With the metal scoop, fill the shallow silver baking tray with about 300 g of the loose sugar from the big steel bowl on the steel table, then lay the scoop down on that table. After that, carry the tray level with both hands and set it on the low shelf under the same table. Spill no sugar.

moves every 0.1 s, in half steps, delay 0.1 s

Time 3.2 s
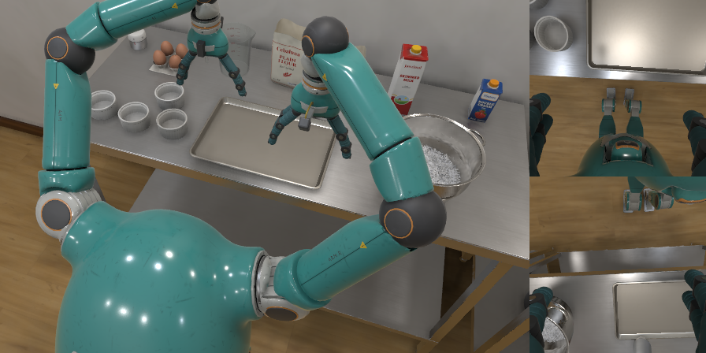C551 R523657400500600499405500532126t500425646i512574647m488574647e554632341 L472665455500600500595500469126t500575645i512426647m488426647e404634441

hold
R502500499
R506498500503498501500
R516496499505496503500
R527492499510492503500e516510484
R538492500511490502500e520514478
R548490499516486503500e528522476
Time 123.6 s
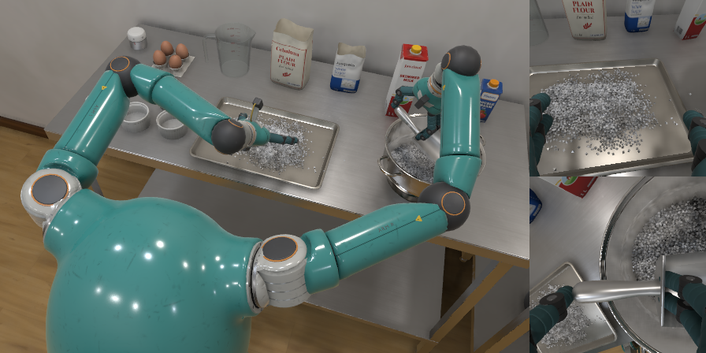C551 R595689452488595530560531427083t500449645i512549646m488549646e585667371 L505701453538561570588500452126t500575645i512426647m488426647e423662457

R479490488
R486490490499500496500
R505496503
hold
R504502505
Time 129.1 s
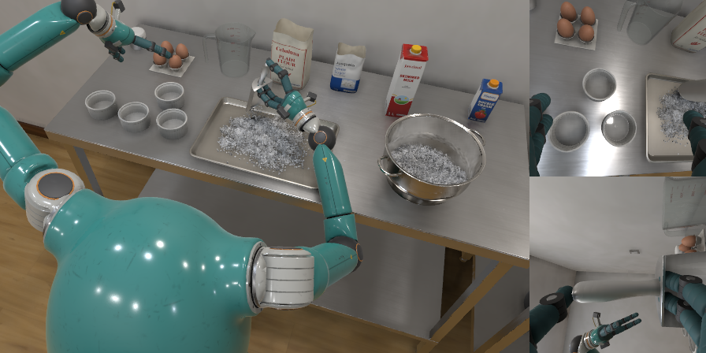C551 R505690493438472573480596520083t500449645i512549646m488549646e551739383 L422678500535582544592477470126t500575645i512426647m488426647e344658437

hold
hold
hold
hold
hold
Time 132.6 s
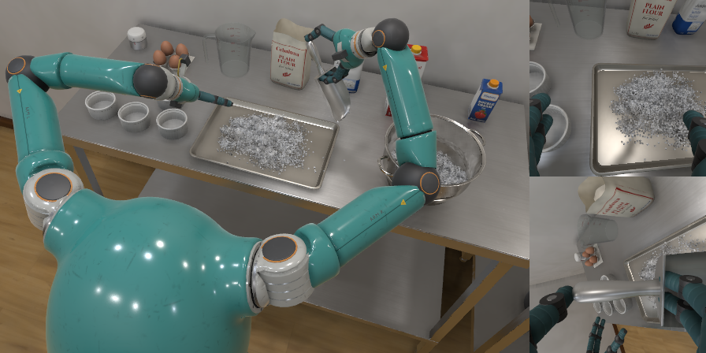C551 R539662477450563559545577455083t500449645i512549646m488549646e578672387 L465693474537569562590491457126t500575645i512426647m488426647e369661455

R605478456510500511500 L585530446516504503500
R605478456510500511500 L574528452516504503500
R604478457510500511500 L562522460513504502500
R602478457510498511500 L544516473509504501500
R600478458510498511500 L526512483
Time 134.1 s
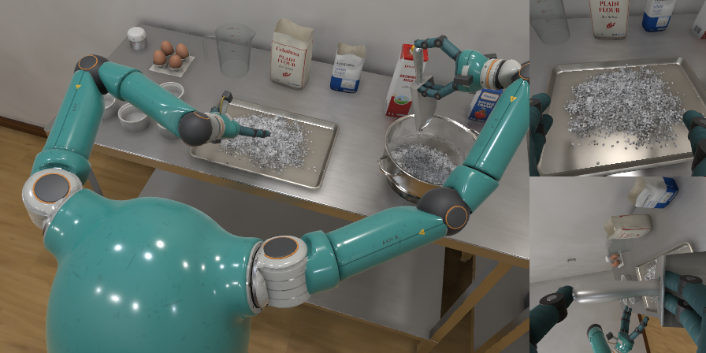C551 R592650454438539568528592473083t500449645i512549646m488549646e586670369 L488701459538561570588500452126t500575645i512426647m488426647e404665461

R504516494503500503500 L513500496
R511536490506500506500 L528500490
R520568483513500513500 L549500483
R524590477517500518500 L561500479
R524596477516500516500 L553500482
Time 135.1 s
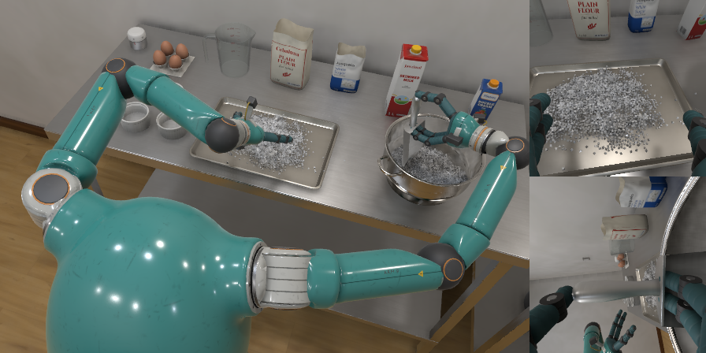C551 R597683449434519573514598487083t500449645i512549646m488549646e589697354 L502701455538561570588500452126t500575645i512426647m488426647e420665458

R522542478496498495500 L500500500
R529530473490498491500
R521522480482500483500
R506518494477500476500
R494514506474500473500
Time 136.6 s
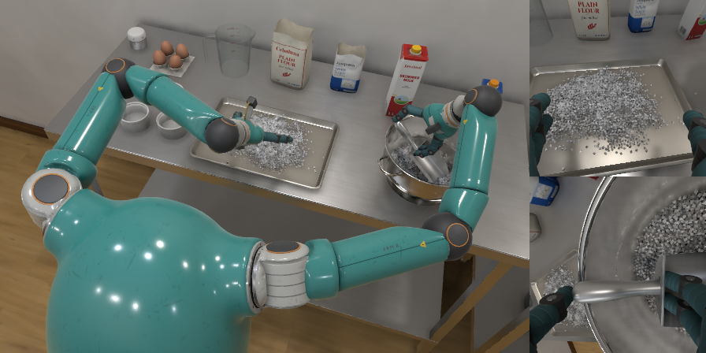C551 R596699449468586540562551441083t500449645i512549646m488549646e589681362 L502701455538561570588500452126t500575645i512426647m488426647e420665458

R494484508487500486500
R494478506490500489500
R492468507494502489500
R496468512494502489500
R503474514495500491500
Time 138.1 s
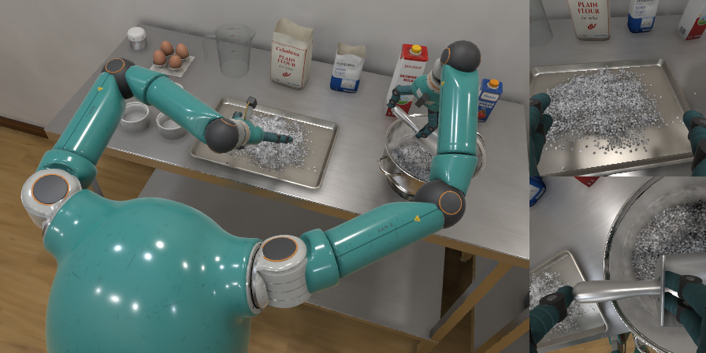C551 R593687451486595527569529434083t500449645i512549646m488549646e585669373 L502701454538561570588500452126t500575645i512426647m488426647e420665458

hold
hold
hold
R500500500
hold
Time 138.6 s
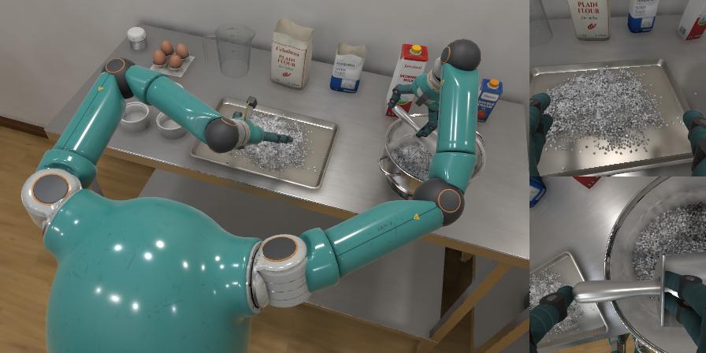C551 R593687452486595527569529434083t500449645i512549646m488549646e584669374 L502701455538561570588500452126t500575645i512426647m488426647e420665458

hold
R491486499499496498500 L489496506
R478470499499490496500e494480502 L477494512496498499500
R454458501498484494500e492466501 L457488523493498498500
R430458507498482494500e489462506 L439482533491498499500
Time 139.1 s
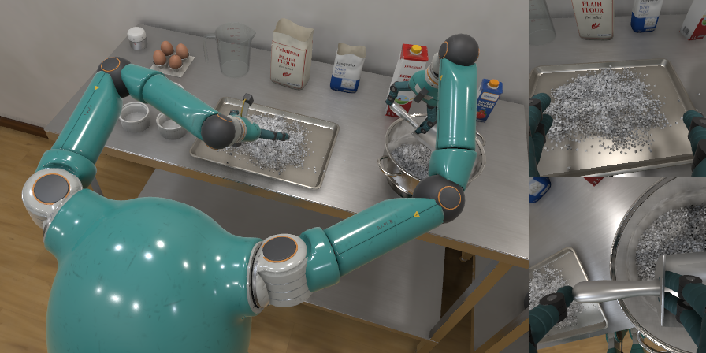C551 R590683451486596526573528438083t500449645i512549646m488549646e584667374 L499700456538562569588499453126t500575645i512426647m488426647e417665459

R411470517499486496500e487470513 L422476545489496498500e398488509
R399488526500490500500e486482522 L414474550486496496500e382488502
R394496530498492501500e482490529 L408472552484496497500
R391498533498492501500e477498544 L406472553485496499500
R393498532498492501500e472502549 L409472554487494498500
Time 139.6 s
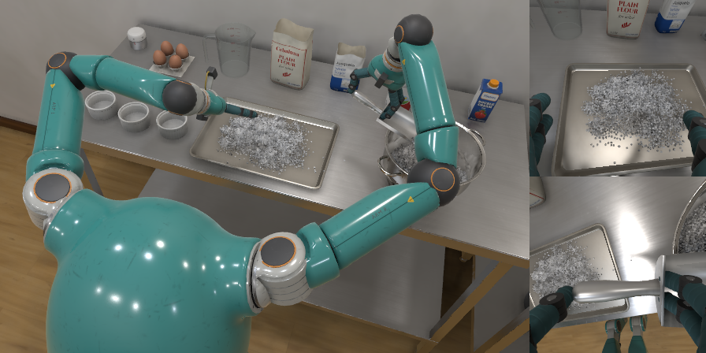C551 R565678457486596524580525446083t500449645i512549646m488549646e581660379 L476694469537569562590491456126t500575645i512426647m488426647e389662460

R392500530499492503500e470498548 L409472554487494498500
R394500530501494502500e467494547 L409470554486496496500
R394512530498494501500 L408474552484496497500
R396520529499496503500 L408472552485496499500
R395526527499498503500 L409470554487496498500
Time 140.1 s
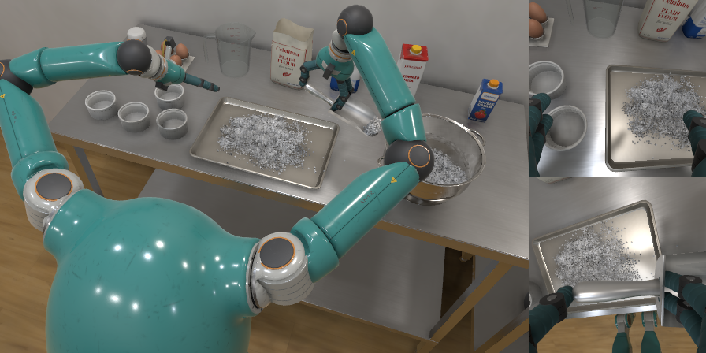C551 R536680466483596521583526450083t500449645i512549646m488549646e572660392 L451687483536576554591484462126t500575645i512426647m488426647e360661450

R398532524499498503500 L410474554486494496500
R396532524499498504500 L410472552486494496500
R398534524500500506500 L417474547489496498500
R401538519503500509500 L431480540491498499500
R405540511510500518500 L453486529494498500500
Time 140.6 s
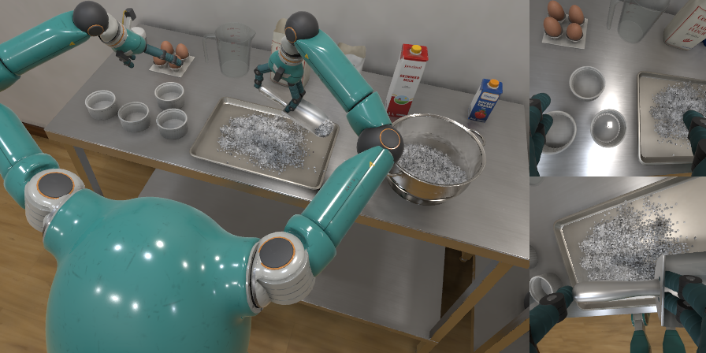C551 R508689472479596521582529451083t500449645i512549646m488549646e561664405 L428680497536581547592478468126t500575645i512426647m488426647e345659439

R410542507515500526500 L470490518496498499500
R418538502517500532500 L487496506
R430532498520498533500
R457514491520498533500 L500500500
R485498486520500533500
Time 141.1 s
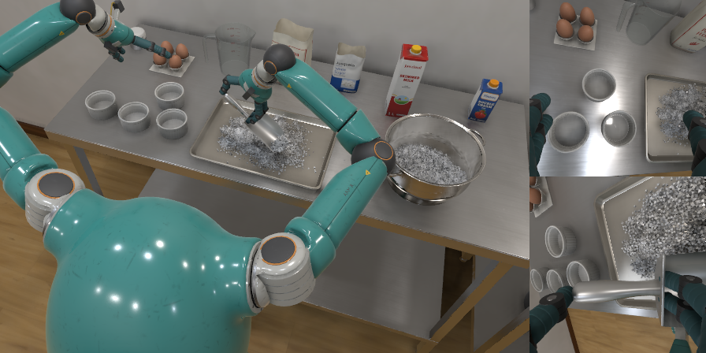C551 R486699474456583534572555458083t500449645i512549646m488549646e561676407 L422678500536582544592476469126t500575645i512426647m488426647e343659437

R505486484520500533500
R515480482520500533500
R516478484518500534500
R510480486518500534500
R501482489520500533500
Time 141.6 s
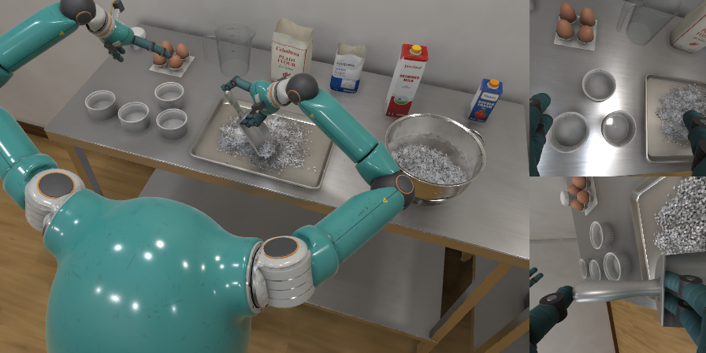C551 R486694470434558548550581470083t500449645i512549646m488549646e572689395 L422678500536582545592476469126t500575645i512426647m488426647e343659437

R495484491520500533500
R495486491520500533500
R496490489520498533500
R506494485520498533500
R516496484518500534500
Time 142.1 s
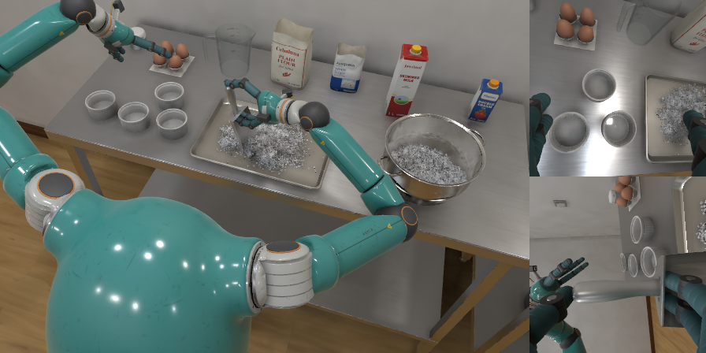C551 R485690468420525555522597487083t500449645i512549646m488549646e576704385 L422678500536582545592476469126t500575645i512426647m488426647e343659437

R523500480520500533500
R525502479520500533500
R516504484520500533500
R504506488520502533500
R495508491519504532500
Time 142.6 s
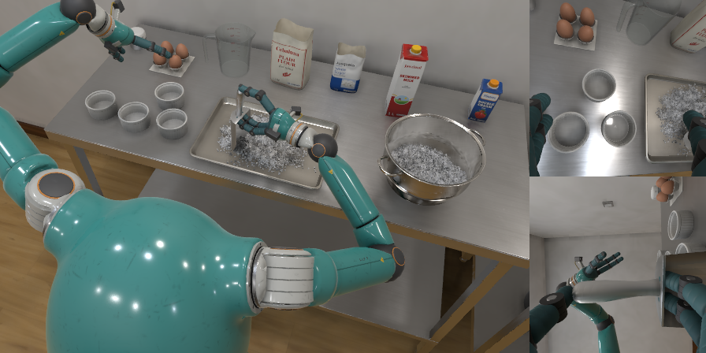C551 R490689463418489556491599505083t500449645i512549646m488549646e571726372 L422678500536582545592476469126t500575645i512426647m488426647e343659437

R490508491518508530500
R497508486520514527500
R504508480520520527500
R508506480519522525500
R511506482516520522500
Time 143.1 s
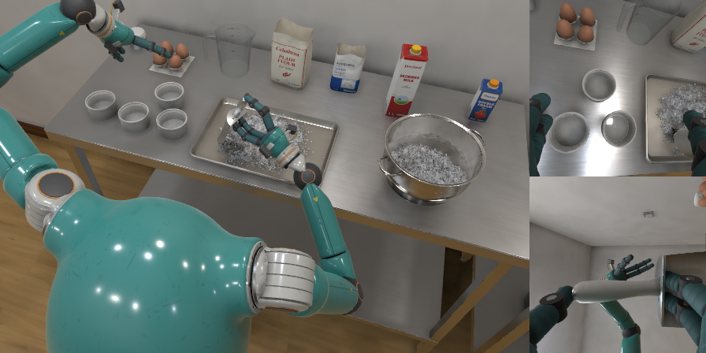C551 R490690459432459561467591525083t500449645i512549646m488549646e551750362 L422678500536582545592476469126t500575645i512426647m488426647e343659437

R508506485512516517500
R505504490508510512500i500469497m500468497
hold
R500500500503502501500
hold
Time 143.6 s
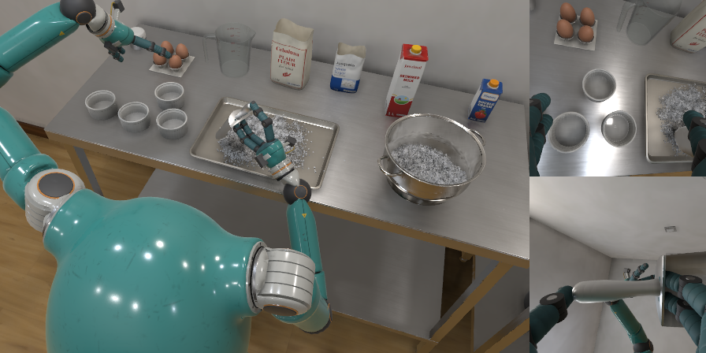C551 R492691456444446563461584537083t500449645i512549647m488549647e533760355 L422678500536582545592476469126t500575645i512426647m488426647e343659437

hold
hold
hold
R499496504499494498500
R498492511496490495500
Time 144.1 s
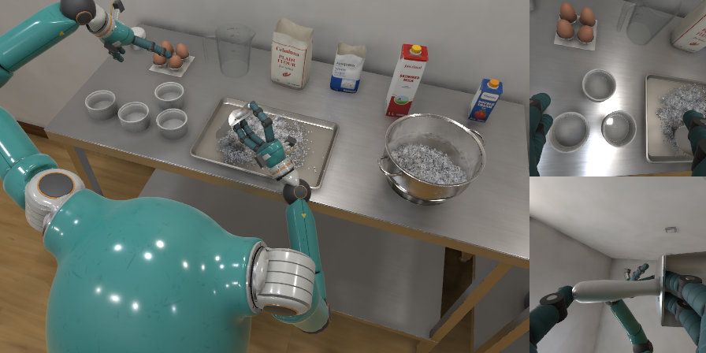C551 R492691457444446563461584537083t500449645i512549647m488549647e532760355 L422678500536582545592476469126t500575645i512426647m488426647e343659437

R494484521492482490500
R492480526489476485500
R491478530487472481500
R490480533487472479500
R489482529488472477500
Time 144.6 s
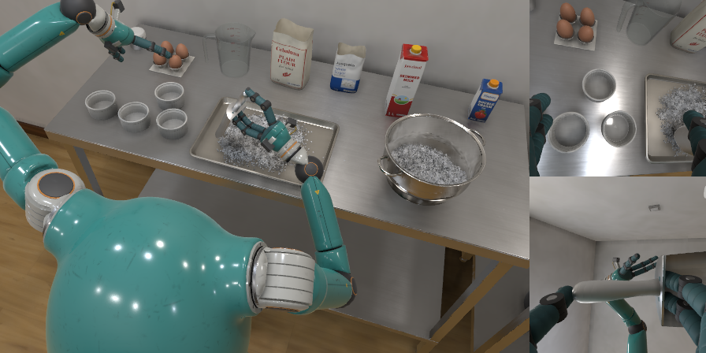C551 R490687463426460554466592522083t500449645i512549647m488549647e547750367 L422678500536582545592476469126t500575645i512426647m488426647e343659437

R488484527490474476500
R487488523491474473500
R484490522491474473500
R484492522491474473500
R484494520491476473500
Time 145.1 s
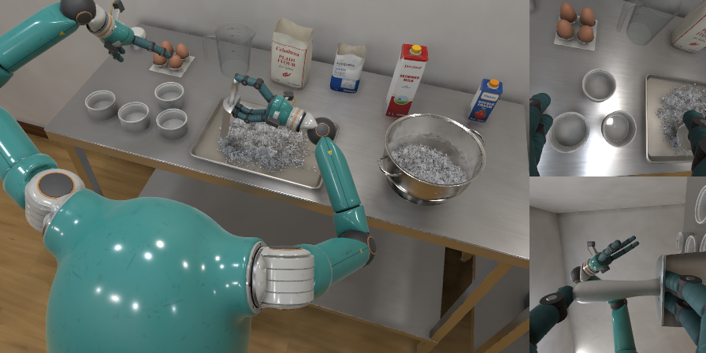C551 R486684469408484536485599506083t500449645i512549647m488549647e558732384 L422678500536582545592476469126t500575645i512426647m488426647e343659437

R485492518492476471500
R484494516494476470500
R486500509496478470500
R491504503499480466500
R492508496501482466500
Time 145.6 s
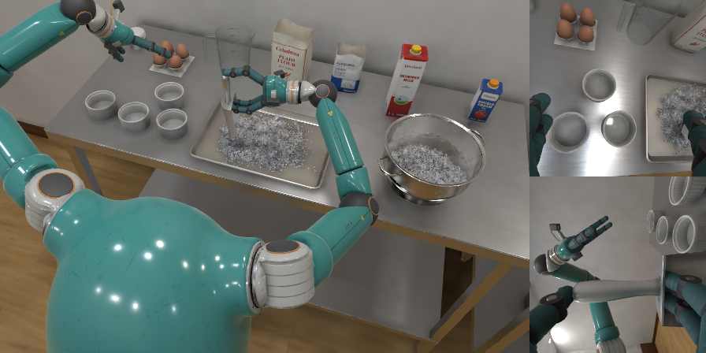C551 R482684472402512515512599500083t500449645i512549647m488549647e559714399 L422678500536582545592476469126t500575645i512426647m488426647e343659437

R493508492504484467500
R493510492504484467500
R493510492503482465500
R493510492503482465500
R493508492504482467500
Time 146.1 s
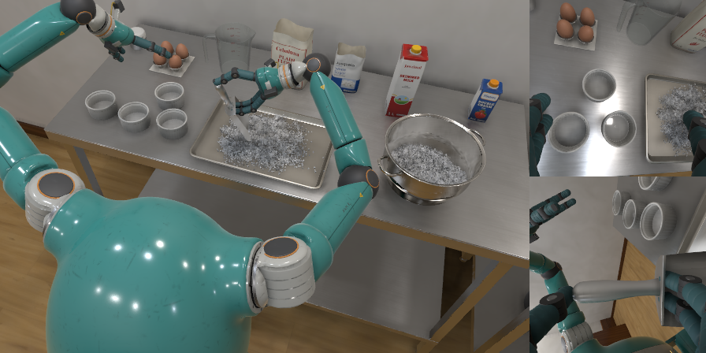C551 R480687470409542500542591507083t500449645i512549647m488549647e557699407 L422678500536582545592476469126t500575645i512426647m488426647e343659437

R493510492503482465500
R492510490503482465500
R498512488506482466500
R505516484507480470500
R518520477510476473500
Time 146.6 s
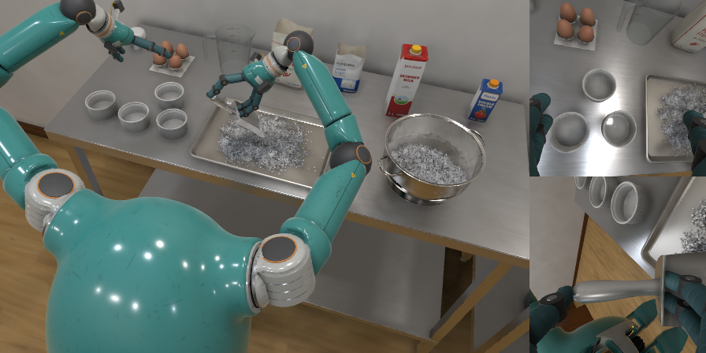C551 R480691466429570487567572521083t500449645i512549647m488549647e550684414 L422678500536582545592476469126t500575645i512426647m488426647e343659437

R528524470513474477500
R537526464514472478500
R540528461514472478500e526492485
R540528461516470480500e532482481
R538528464516470480500e535476478
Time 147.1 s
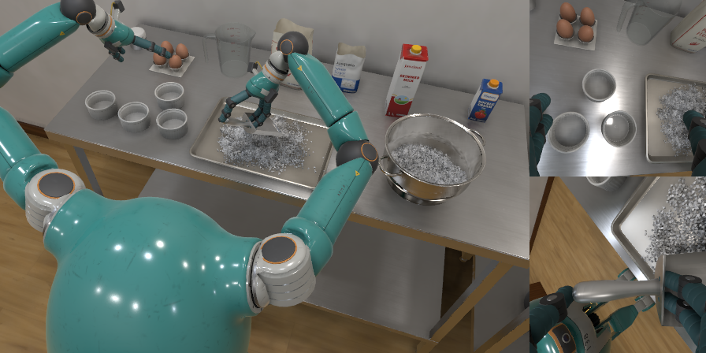C551 R489698458447583482571555544083t500449645i512549647m488549647e554683412 L422678500536582545592476469126t500575645i512426647m488426647e343659437

R538528464514472480500e532474476 Le499494498
R538530462514472480500e530482477
R538526462516470480500e531474473
R540530461514470478500e531480473
R538526464514472480500e527488474
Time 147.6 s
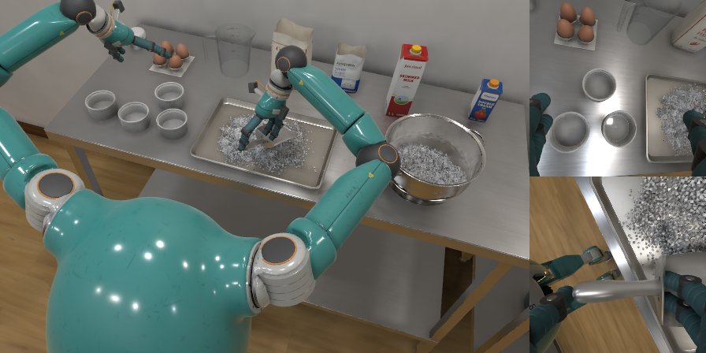C551 R500707448469594483563534570083t500449645i512549647m488549647e563677405 L422678500536582545592476469126t500575645i512426647m488426647e343659437

R535532465513474483500
R531532473514474485500
R528536478513476487500
R525538481512478492500
R523540482513480494500
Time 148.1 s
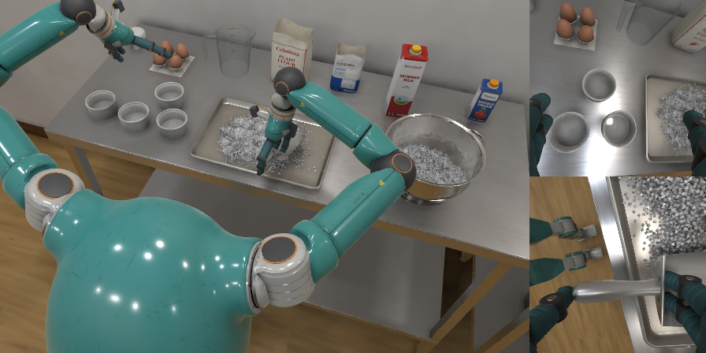C551 R509716440486598490548516586083t500449645i512549647m488549647e570677398 L422678500536582545592476469126t500575645i512426647m488426647e343658437

R522538484513482494500
R519534487511482494500
R514526491507486496500
R508516493506492498500
R505506496
